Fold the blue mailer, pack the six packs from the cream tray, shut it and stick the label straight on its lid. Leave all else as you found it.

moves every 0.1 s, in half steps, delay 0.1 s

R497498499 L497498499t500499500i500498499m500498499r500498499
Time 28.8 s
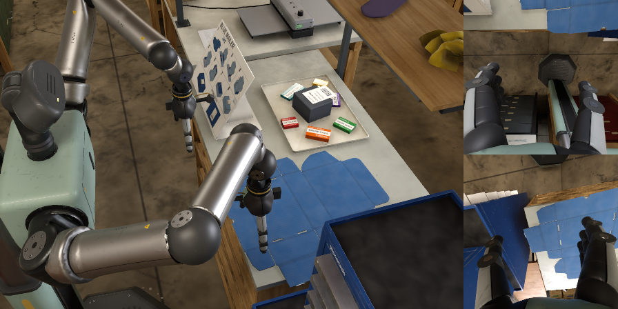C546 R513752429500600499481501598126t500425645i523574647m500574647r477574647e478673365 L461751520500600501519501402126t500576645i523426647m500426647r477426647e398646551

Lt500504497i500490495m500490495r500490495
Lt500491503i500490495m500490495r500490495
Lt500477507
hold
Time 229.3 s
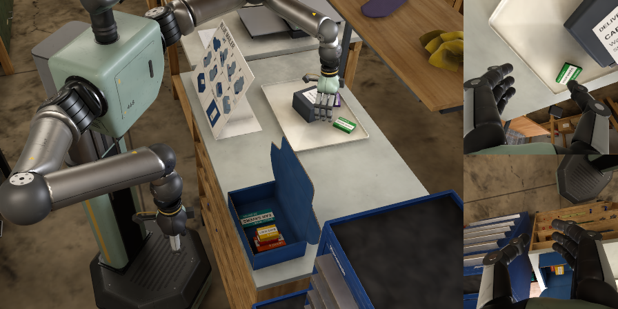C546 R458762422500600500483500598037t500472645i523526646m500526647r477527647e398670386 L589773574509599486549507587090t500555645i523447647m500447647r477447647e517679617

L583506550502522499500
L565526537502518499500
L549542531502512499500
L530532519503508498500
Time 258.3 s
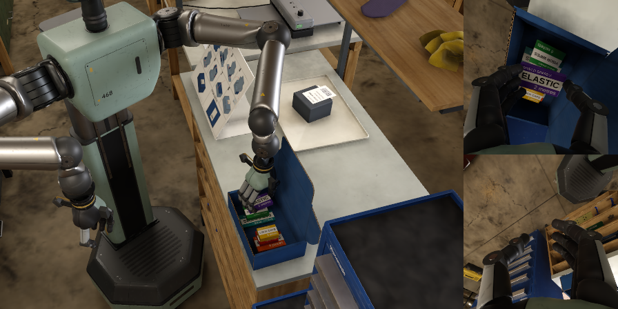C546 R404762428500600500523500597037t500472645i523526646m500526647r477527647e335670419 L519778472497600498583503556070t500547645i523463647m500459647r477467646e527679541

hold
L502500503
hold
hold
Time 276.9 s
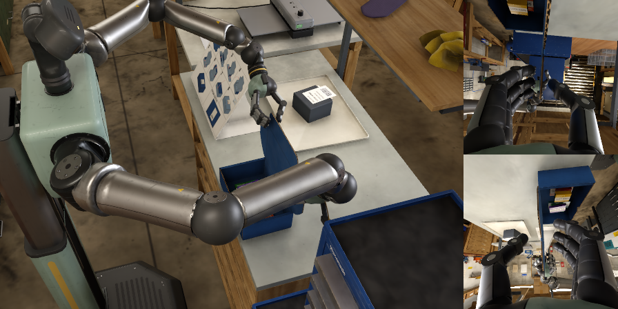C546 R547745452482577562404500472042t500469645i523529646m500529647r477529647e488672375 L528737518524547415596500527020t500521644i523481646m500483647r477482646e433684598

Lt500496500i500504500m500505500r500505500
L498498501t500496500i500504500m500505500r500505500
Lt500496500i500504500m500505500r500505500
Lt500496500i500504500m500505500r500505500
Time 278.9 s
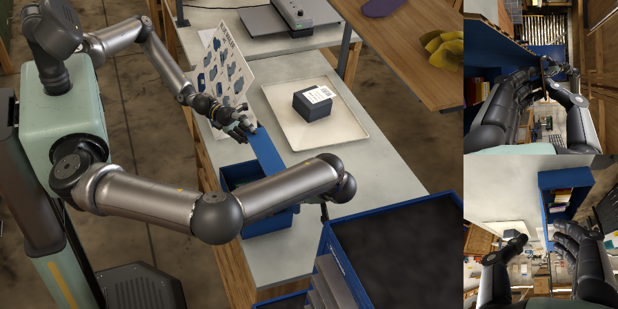C546 R547745452482577562404500472042t500469645i523529646m500529647r477529647e488672376 L514750513568491428482402495000t500512645i523493646m500497646r477501643e418711605

L498512501504498483500i500508496
L497506502r500507496
hold
Lt500482491i500506497m500508496r500506497
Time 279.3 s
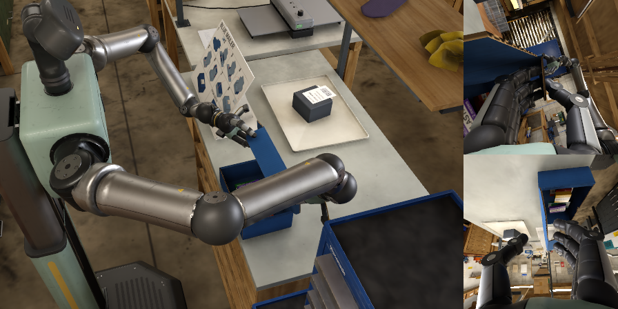C546 R547745452482577562404500472042t500469645i523529646m500529647r477529647e488672376 L515752513566482427463408489000t500512645i523493646m500497646r477500643e421716602

Lt500494497i500502499m500503499r500502499
Lt500501500i500499500m500499500r500500501
Lr500499500
Lt500500499i500499500m500499500
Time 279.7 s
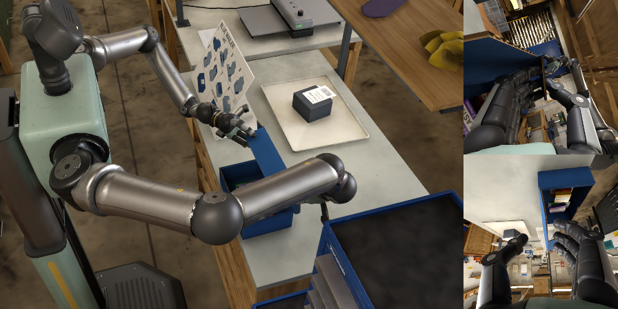C546 R547744452482577562404500472042t500469645i523529646m500529647r477529647e488672376 L515752513567482427463408489000t500515645i523493646m500497646r477500643e421716601

Li500498500m500498500r500498500
Lt500499498i500496500m500496500r500496500
Lt500502498i500492500m500490500r500489501
Lt500506499i500489501m500485501r500483503
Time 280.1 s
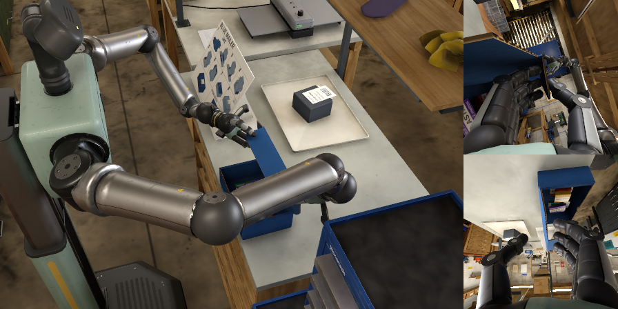C546 R547745452482577562404500472042t500469645i523529646m500529647r477529647e488672376 L515753513567482428463408489007t500519646i523491645m500495646r477499643e421716601

Lt500510498i500487501m500484501r500482503
Lt500512498i500487501m500485501r500483502
Lt500512498i500489500m500488500r500487501
Lt500509498r500491500
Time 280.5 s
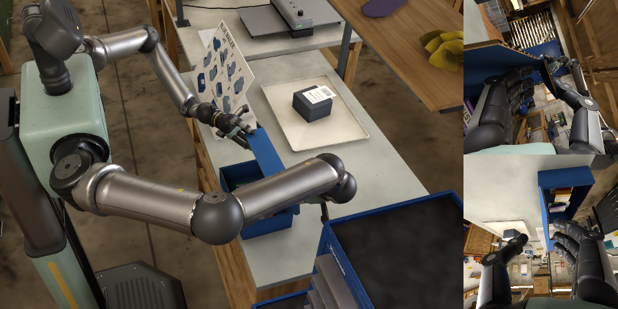C546 R547745452482577562404500472042t500469645i523529646m500529647r477529647e488672376 L515753514567482428464407489035t500531645i523479646m500478647r477480646e421716601

Lt500505499i500492501
Lt500502500i500498501m500501500r500501500
Lt500490500i500504500m500506499r500507499
L497496499498502504500t500480497i500510498m500510498r500511498
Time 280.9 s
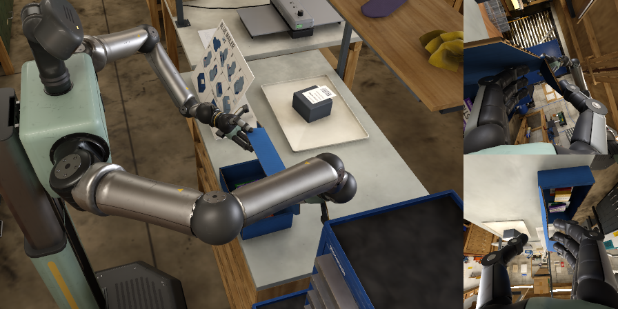C546 R547744452482577562404500472042t500469645i523529646m500529647r477529647e488672376 L515753514567483427464407489051t500540644i523473646m500471646r477472646e421716601

L494484501492502529500t500473494i500513497m500513497r500513497
L491474505486500553500t500480496i500509498m500508498r500508498
L484466519481500565500t500503503i500490502m500491502r500490502
L479464534482502570500t500511505
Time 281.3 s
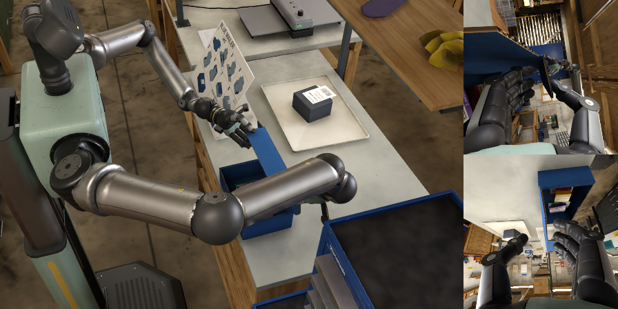C546 R547745452482577562404500472042t500469645i523529646m500529647r477529647e488672376 L514750514569492428484401495020t500521641i523484644m500483644r477484644e418710605

L481462545482502570500t500514504r500488502e445420533
L484460547481502568500
L494460544481502568500t500502500
L504464540484502569500t500499499
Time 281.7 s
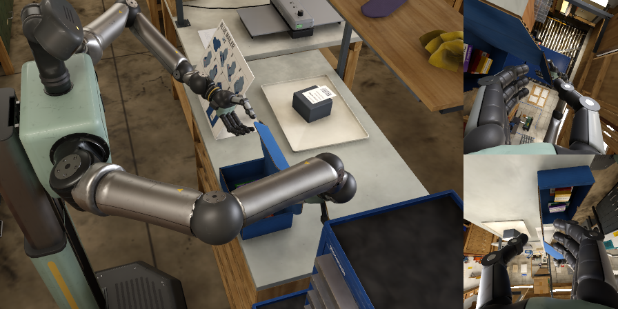C546 R547744452482577562404500472042t500469645i523529646m500529647r477529647e488673376 L510744523567516427534407511043t500532646i523472647m500472647r477472647e405695612

L514474534491498569500
L523486526499494571500
L531498516506490571500t500499500e563440476
L535506511510488569500e582438461
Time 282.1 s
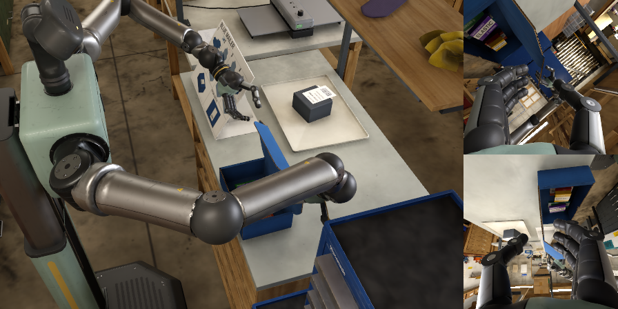C546 R547744452482577562404500472042t500469645i523529646m500529647r477529647e488673376 L513739531554541426575437519043t500531645i523471647m500471647r477471647e405685612

R497500499 L537510510512488570500e599438444
R497504499 L534516510514490569500
R497508502 L531520504512490558500
R496520505 L524532501508492544500
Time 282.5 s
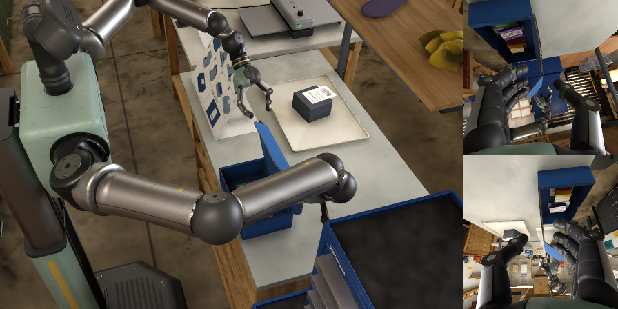C546 R547745453482577562404500472042t500469645i523529646m500529647r477529647e488672376 L520742534531569434595481524042t500531645i523471647m500471647r477471647e424672602

R494538509 L514546496506496525500
R494552513 L505558492
R494558513 L499564491
R494554513 L499560491500500500500
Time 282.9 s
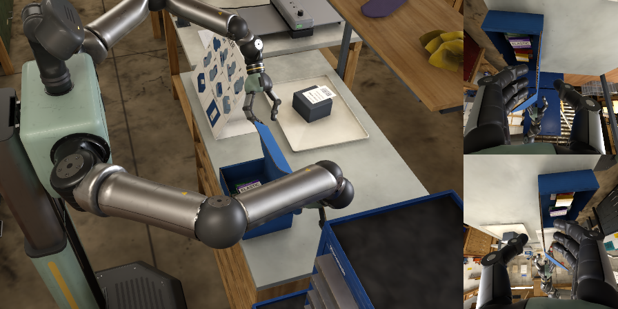C546 R547753454482577562404500472042t500469645i523529646m500529647r477529647e490677376 L524751533518577438596500528042t500531645i523471647m500471647r477471647e436673594

R496534509 L500536496
hold
hold
L494498499
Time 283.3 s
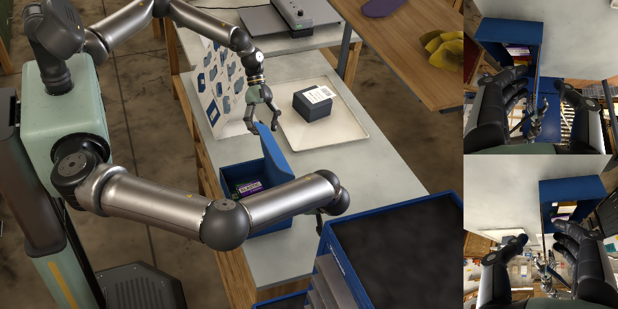C546 R547761456482577562404500472042t500469645i523529646m500529647r477529647e491681377 L524760532517577438596500528042t500531645i523471647m500471647r477471647e438677593

hold
hold
L498498501
R497498502
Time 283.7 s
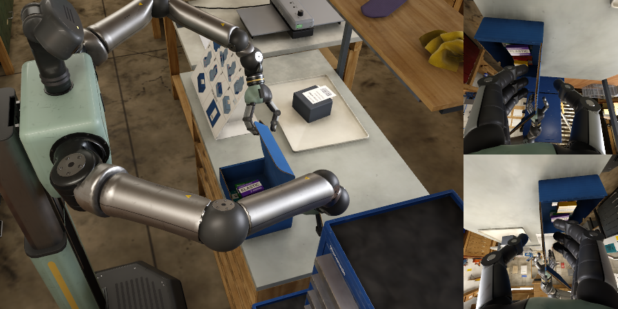C546 R547761456482577562404500472042t500469645i523529646m500529647r477529647e491681377 L524760532518577438596500528042t500531645i523471647m500471647r477471647e438677593

hold
hold
hold
Rt500504500i500497500m500496500r500496500 L498498501t500496500i500504500m500504500r500503500
R497498499t500505500i500495500m500495500r500495500 Lt500495500i500505500m500505500r500505500
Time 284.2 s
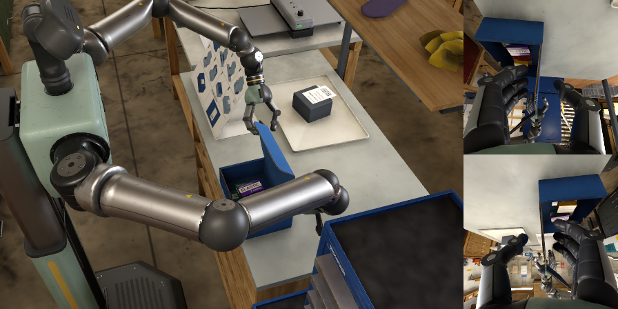C546 R547761456482577562404500472042t500469645i523529646m500529647r477529647e491681377 L524760532517577438596500528042t500531645i523471647m500471647r477471647e438677593

Rt500505500m500495500r500495500 Lt500495500i500505500m500505500
Rt500505500i500495500m500495500r500495500 Lt500495500i500505500m500505500r500505500
Rt500505500i500495500m500495500r500495500 Lt500495500i500505500m500505500r500505500
Rt500505500i500495500m500495500r500495500 Lt500495500i500505500m500505500r500505500
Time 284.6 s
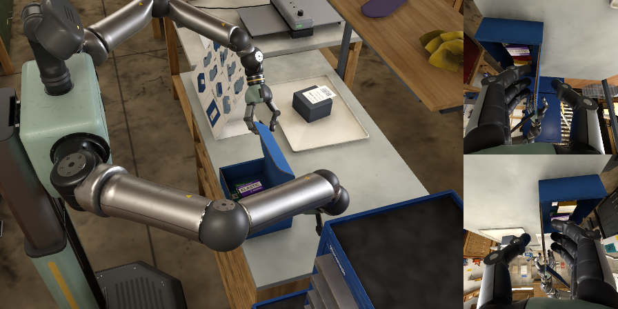C546 R547761456482577562404500472032t500474645i523524646m500524647r477524647e491681377 L524760532517577438596500528032t500526645i523476647m500476647r477476647e438677593

Rt500505500i500495500m500495500r500495500 Lt500495500i500505500m500505500r500505500
Rt500505500i500495500m500495500r500495500 Lt500495500i500505500m500505500r500505500
Rt500505500i500495500m500495500r500495500 Lt500495500i500505500m500505500r500505500
Rt500505500i500495500m500495500r500494500 Lt500495500i500505500m500505500r500505500
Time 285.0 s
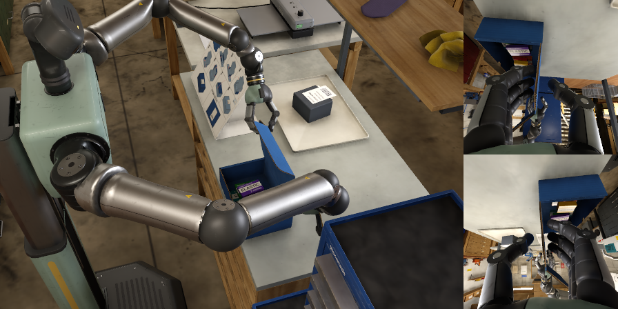C546 R547761456482577562404500472021t500480645i523519646m500518647r477518647e491681377 L524760532517577438596500528020t500520645i523482647m500482647r477482647e438677593

Rt500505500i500495500m500495500r500494500 Lt500495500i500505500m500505500r500505500
Rt500505500i500495500m500495500r500494500 Lt500495500i500506500m500505500r500505500
Rt500505500i500495500m500495500r500494500 Lt500495500i500506500m500505500r500505500
Rt500505500i500495500m500495500r500494500 Lt500495500i500506500m500505500r500505500
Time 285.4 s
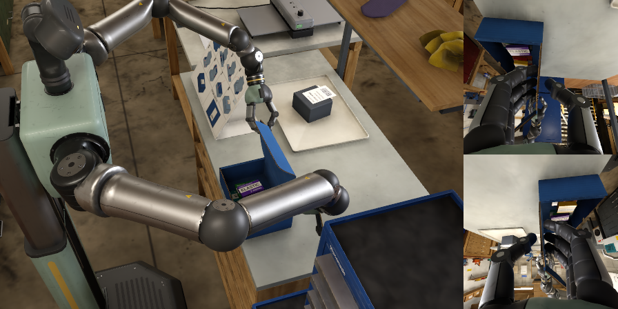C546 R547761456482577562404500472010t500485645i523513647m500512647r477511647e491681377 L524760532517577438596500528010t500515645i523488647m500488647r477487647e438677593

Rt500505500i500495500m500495500r500494500 Lt500495500i500506500m500505500r500505500
Rt500505500i500495500m500495500 Lt500495500i500501500m500506500r500505500
Rt500501500i500499500m500499500r500498499 Lt500499500i500502499m500502500r500502500
Rt500509496i500496498m500496498r500494497 Lt500491496i500506497m500504498r500504498
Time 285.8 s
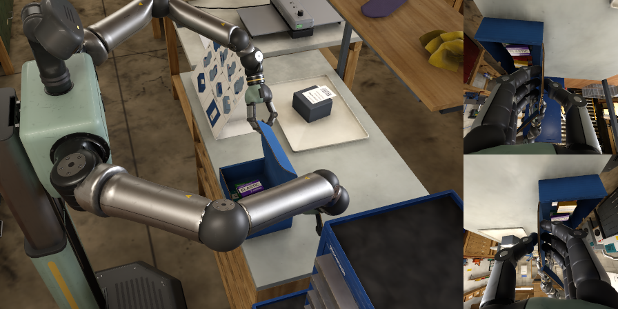C546 R547761456482577562404500472000t500489646i523507647m500507647r477506648e491681377 L524760532517577438596500528000t500511646i523492647m500493648r477492647e438677593

Rt500518490i500492496m500492495r500490495 Lt500483491i500511495m500509495r500508496
Rt500524486i500489494m500488494r500487493 Lt500477486i500514494m500512493r500512494
Rt500522487 Lm500512494
Rt500522488i500489495r500486494 Lt500478487
hold
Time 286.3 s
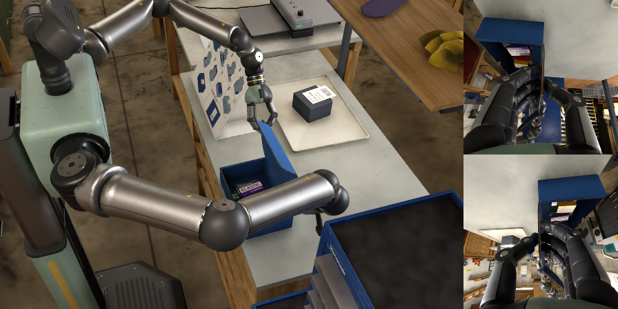C546 R547761456482577562404500472000t500491644i523507646m500506646r477505646e491681377 L524760532517577438596500528000t500509644i523494647m500494646r477494646e438677593

Rm500488495
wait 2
R490498499500516500500e488502481 L490498499500484500500
R477498497500544500500 L477498493500456500500
R465498496500564500500 L468498487500436500500e446512545
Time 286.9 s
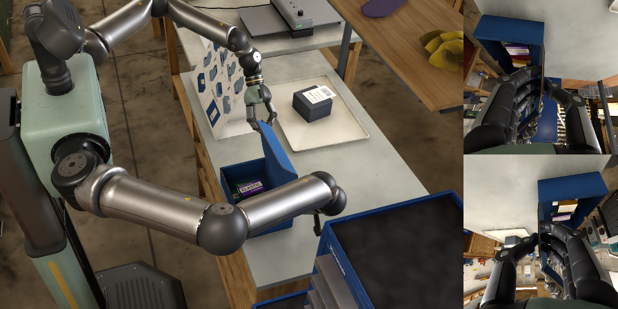C546 R546761456488577563402500481000t500491644i523506646m500506646r477505647e490681375 L524760532523577440593501536000t500509644i523494647m500494646r477494646e436678594

R464498499500570500500 L468496482500432500500
R470498504500570500500 L476496480499430498500
R474498511501570502500 L483500480499430498500i500511495r500514494
R476498515501570502500 L485500476498430501500
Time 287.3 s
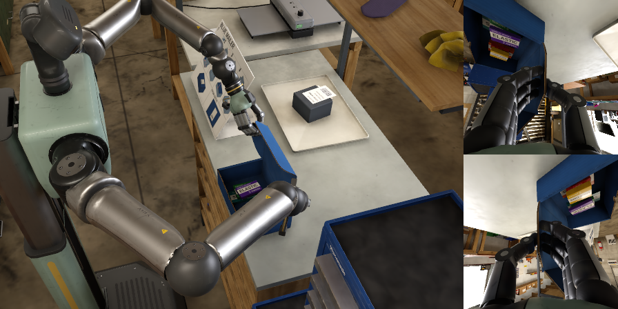C546 R540761456520577561405500531000t500491645i523506646m500506646r477506647e478686357 L518760529550577459564500577000t500509644i523495646m500494646r477492646e426680602

R475500517500572500500e506496506 L488500472499428503500e550486462
R477500519500570500500 L488502470501430502500e574476438
R479502523500570500500t500523487i500492496m500489495r500485492 L492502467501430502500
R484502524498568501500 L497504469501432502500
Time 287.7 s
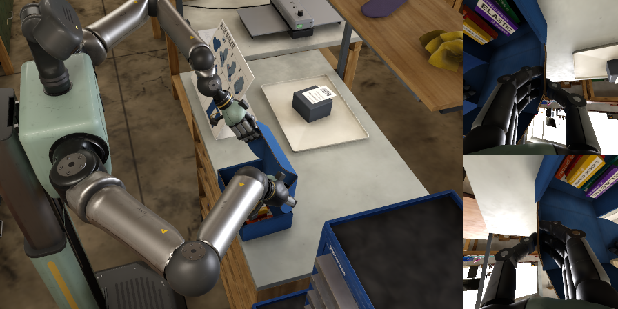C546 R535761459548577543434500575000t500491645i523505645m500506646r477506647e478686357 L516759524563577489517500599000t500509644i523495646m500494646r477493646e435678596

R489502523498564501500 L501504471500436500500
R491502524498562501500 L504504472501438502500e586466361
R492502526498564501500 L507506472501436502500e573448340
R497502525498562501500 L508504474503440501500e554450343
